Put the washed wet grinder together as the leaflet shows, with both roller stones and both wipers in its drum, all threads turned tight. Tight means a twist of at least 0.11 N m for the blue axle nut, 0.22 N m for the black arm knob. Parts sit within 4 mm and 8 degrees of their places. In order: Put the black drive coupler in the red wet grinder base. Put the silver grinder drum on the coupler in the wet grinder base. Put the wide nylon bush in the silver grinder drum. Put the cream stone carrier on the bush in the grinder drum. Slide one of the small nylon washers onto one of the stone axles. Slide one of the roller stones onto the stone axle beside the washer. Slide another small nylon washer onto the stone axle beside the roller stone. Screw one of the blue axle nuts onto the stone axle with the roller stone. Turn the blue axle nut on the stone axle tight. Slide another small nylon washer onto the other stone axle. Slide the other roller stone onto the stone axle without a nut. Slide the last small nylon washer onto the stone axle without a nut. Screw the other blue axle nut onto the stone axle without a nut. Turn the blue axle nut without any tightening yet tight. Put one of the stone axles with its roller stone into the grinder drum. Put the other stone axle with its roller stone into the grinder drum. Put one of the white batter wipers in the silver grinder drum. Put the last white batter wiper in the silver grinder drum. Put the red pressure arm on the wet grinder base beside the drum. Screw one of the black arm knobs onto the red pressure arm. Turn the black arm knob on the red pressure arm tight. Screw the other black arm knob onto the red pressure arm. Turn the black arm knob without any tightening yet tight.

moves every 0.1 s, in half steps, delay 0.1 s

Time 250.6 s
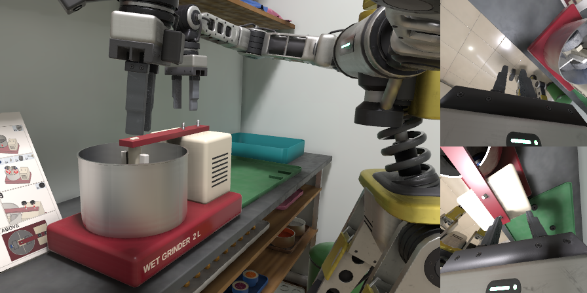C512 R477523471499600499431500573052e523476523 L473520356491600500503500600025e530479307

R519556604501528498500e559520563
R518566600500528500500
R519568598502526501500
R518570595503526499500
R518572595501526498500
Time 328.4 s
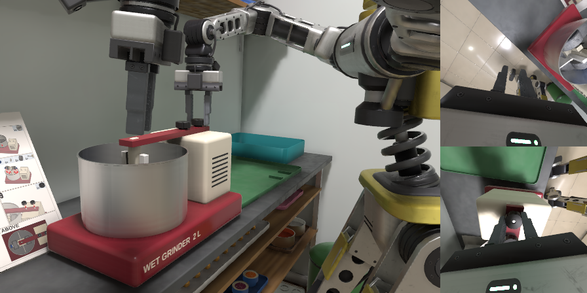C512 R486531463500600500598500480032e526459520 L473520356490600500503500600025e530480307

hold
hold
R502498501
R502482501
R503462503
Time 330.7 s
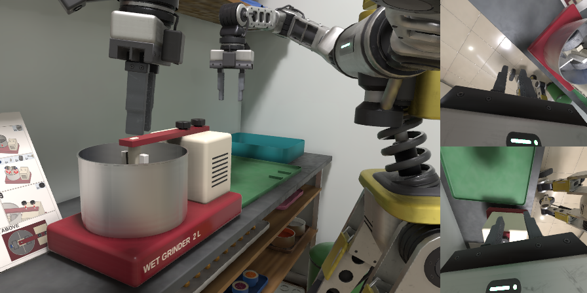C512 R506517486500600500597500476042e551457542 L473520356491600500503500600025e530479307

done
